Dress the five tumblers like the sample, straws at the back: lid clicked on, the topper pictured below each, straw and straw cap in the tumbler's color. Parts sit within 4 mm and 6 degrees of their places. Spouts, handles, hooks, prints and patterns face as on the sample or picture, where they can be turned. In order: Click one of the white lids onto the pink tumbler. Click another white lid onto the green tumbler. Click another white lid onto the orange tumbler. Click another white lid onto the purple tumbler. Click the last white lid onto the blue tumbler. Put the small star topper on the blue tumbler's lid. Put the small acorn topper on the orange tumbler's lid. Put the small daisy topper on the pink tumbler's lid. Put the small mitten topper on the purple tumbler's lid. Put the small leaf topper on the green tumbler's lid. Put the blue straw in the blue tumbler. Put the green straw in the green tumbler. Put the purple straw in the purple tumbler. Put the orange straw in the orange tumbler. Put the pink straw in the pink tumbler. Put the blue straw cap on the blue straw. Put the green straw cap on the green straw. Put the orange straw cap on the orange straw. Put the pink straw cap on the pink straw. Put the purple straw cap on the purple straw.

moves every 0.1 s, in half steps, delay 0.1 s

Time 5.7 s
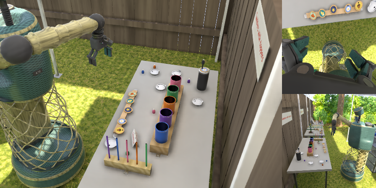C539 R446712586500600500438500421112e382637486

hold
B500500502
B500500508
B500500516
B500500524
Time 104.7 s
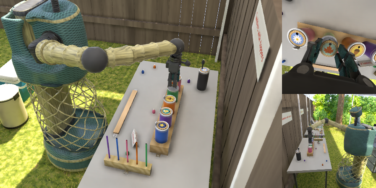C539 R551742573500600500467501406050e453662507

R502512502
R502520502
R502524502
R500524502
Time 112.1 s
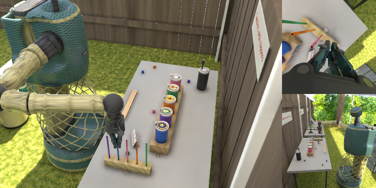C539 R475744460500600500401500489006e355681465

hold
R500490500
R500478500
R500462502
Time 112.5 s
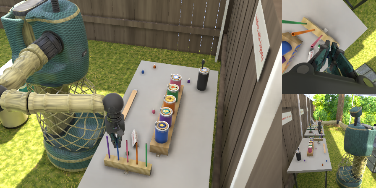C539 R475742459500600501401500489006e355681465

R500446504500498500500
R504426504500494500500
R506410504500490502500e510482502
R508396506500484502500
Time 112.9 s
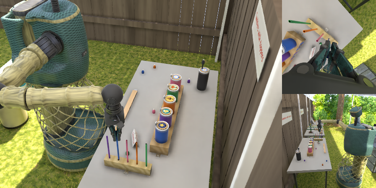C539 R475729460500600501401501486006e355678465

R510390506500476500500
R516386511498470500500
R524390515498466500500
R539404523500462502500
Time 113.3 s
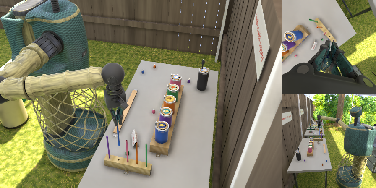C539 R478705461500600500406500467006e359671467

R551426528500460502500
R565448536498460500500
R577468543498460500500
R590490551500460500500
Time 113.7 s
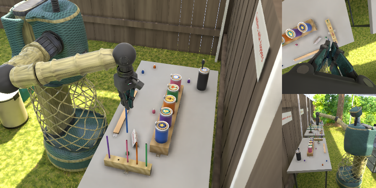C539 R490690468500600500420500440006e372660470

R600508555500460500500
R604520558500460500500
R604522556498460498500
R600526553498462498500
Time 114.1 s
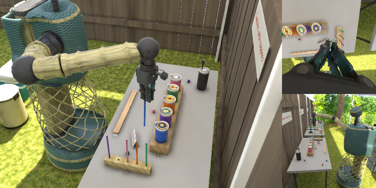C539 R512692479499600501442500419006e392654475

R594528551500464498500
R579530545500470498500
R561528534500474498500
R543522523500480498500
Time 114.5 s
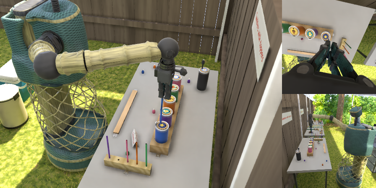C539 R531698490499600500464500407006e411653482

R529520517500488498500
R516514509500494498500
R504508502
R498504500
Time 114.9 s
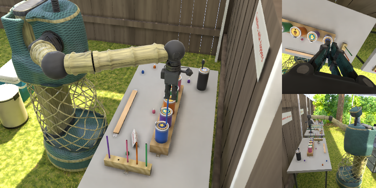C539 R537702492500600501473501404006e418655484

R498502502
hold
hold
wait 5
R498502502
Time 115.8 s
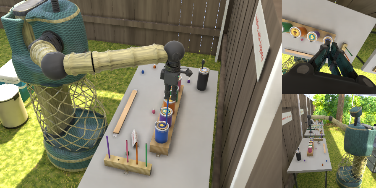C539 R537703492500600501472501404006e418655484

R496504502
R498506502
R500508502
R500508502
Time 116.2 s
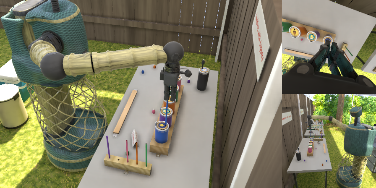C539 R536704493500600501472501404006e417655484

R500506502
R500506502
R500506502
R500506502
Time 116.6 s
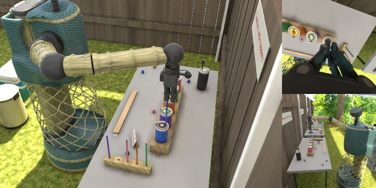C539 R536706493500600501472501404006e417656483

R500504502
R500506502
R500508502
R500506500
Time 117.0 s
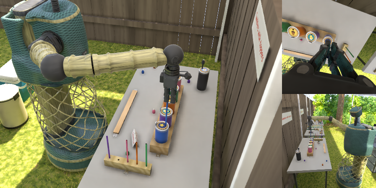C539 R536708493500600501472501404006e417656483

hold
R498500502
hold
hold
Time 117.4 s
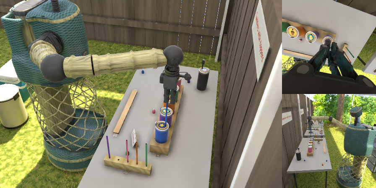C539 R536708493500600501472501404006e417657483

R502510502
R502524502
R500544500
R500562500e500534488
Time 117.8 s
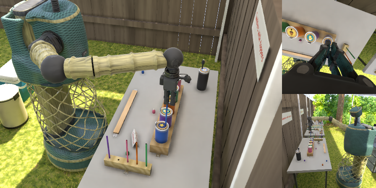C539 R537712493500600500472501404006e417658483

R502578500e502538488
R502584500
R500582500
R500574502500500500500
